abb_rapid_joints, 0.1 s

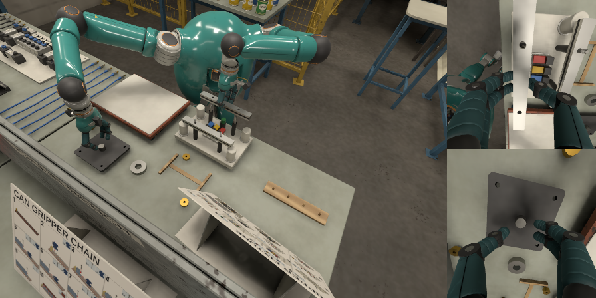R joints 94 123 -83 107 -72 77 39, 352 -542 73, -1 0 -100, -83 55 1, 40, tips 0 -29 146, 12 28 147, -12 28 147. L joints 131 34 -71 103 -69 93 51, 361 -65 174, 0 0 -100, 66 -75 0, 18, tips 0 17 145, 12 -18 146, -12 -18 146. Torso joints 408. Base. Camera 993 -320 765, -57 24 -79, 29 95 8
T_ROB_R: MoveAbsJ [93.8,122.9,-82.6,107.4,-72.1,76.8,38.7], vmax, fine, tool0;
T_ROB_R: g_MoveTo 40.4;
T_ROB_R: Set_thumb [0.0,-29.4,145.8];
T_ROB_R: Set_index [11.5,28.3,147.0];
T_ROB_R: Set_middle [-11.5,27.9,146.7];
T_ROB_L: MoveAbsJ [131.0,33.9,-71.2,102.9,-69.0,92.7,50.8], vmax, fine, tool0;
T_ROB_L: g_MoveTo 17.8;
T_ROB_L: Set_thumb [0.0,17.0,144.6];
T_ROB_L: Set_index [11.5,-18.1,146.0];
T_ROB_L: Set_middle [-11.5,-17.8,146.1];
Set_torso [408.5];
Set_base [0.0,0.0,0.0];

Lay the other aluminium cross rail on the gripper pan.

T_ROB_R: Set_thumb [0.0,-29.5,145.8];
T_ROB_R: Set_index [11.5,28.4,147.0];
T_ROB_R: Set_middle [-11.5,28.0,146.6];
T_ROB_L: MoveAbsJ [130.7,33.9,-71.3,103.0,-69.1,92.5,50.6], vmax, fine, tool0;
T_ROB_L: g_MoveTo 3.4;
T_ROB_L: Set_thumb [0.0,-6.5,132.9];
T_ROB_L: Set_index [11.5,0.8,138.9];
T_ROB_L: Set_middle [-11.5,2.1,138.2];
Set_base [0.1,0.1,0.0];
